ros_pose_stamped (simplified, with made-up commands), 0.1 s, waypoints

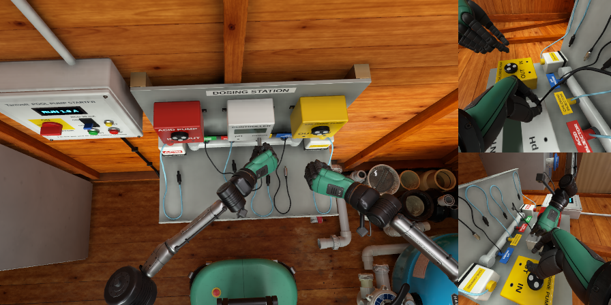R 523 -186 259, 76 0 -64, 0 100 0, 10, tips 15 29 124, 15 65 125, 6 43 74, -10 40 66, -22 39 60. L 598 -39 203, 81 3 -58, -10 99 -9, 0, tips 16 -36 125, 19 -52 126, 7 -45 63, -10 -43 56, -22 -42 51. Camera 333 77 1156, 26 -2 -97, -4 -100 1
right_pose: {position: {x: 0.5227, y: -0.1864, z: 0.2588}, orientation: {x: 0.000, y: 0.907, z: 0.001, w: 0.422}}
right_gripper: {position: 0.0102}
right_thumb: {thumb_x: 0.0151, thumb_y: 0.0289, thumb_z: 0.1241}
right_index: {index_x: 0.0153, index_y: 0.0646, index_z: 0.1253}
right_middle: {middle_x: 0.0065, middle_y: 0.0435, middle_z: 0.0744}
right_ring: {ring_x: -0.0097, ring_y: 0.0404, ring_z: 0.0663}
right_little: {little_x: -0.0216, little_y: 0.0393, little_z: 0.0595}
left_pose: {position: {x: 0.5983, y: -0.0392, z: 0.2032}, orientation: {x: -0.062, y: 0.887, z: -0.016, w: 0.457}}
left_gripper: {position: 0.0000}
left_thumb: {thumb_x: 0.0160, thumb_y: -0.0358, thumb_z: 0.1246}
left_index: {index_x: 0.0188, index_y: -0.0518, index_z: 0.1259}
left_middle: {middle_x: 0.0066, middle_y: -0.0447, middle_z: 0.0629}
left_ring: {ring_x: -0.0098, ring_y: -0.0433, ring_z: 0.0561}
left_little: {little_x: -0.0220, little_y: -0.0416, little_z: 0.0510}

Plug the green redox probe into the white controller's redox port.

right_pose: {position: {x: 0.5243, y: -0.1860, z: 0.2580}, orientation: {x: 0.001, y: 0.908, z: 0.004, w: 0.419}}
right_gripper: {position: 0.0098}
right_thumb: {thumb_x: 0.0150, thumb_y: 0.0292, thumb_z: 0.1242}
right_index: {index_x: 0.0154, index_y: 0.0649, index_z: 0.1256}
right_middle: {middle_x: 0.0064, middle_y: 0.0434, middle_z: 0.0744}
right_ring: {ring_x: -0.0105, ring_y: 0.0399, ring_z: 0.0655}
right_little: {little_x: -0.0214, little_y: 0.0393, little_z: 0.0596}
left_pose: {position: {x: 0.5959, y: -0.0383, z: 0.2005}, orientation: {x: -0.063, y: 0.887, z: -0.014, w: 0.457}}
left_thumb: {thumb_x: 0.0171, thumb_y: -0.0540, thumb_z: 0.1178}
left_index: {index_x: 0.0195, index_y: -0.0345, index_z: 0.1184}
left_middle: {middle_x: 0.0066, middle_y: -0.0447, middle_z: 0.0628}
left_ring: {ring_x: -0.0099, ring_y: -0.0435, ring_z: 0.0559}
left_little: {little_x: -0.0213, little_y: -0.0416, little_z: 0.0518}
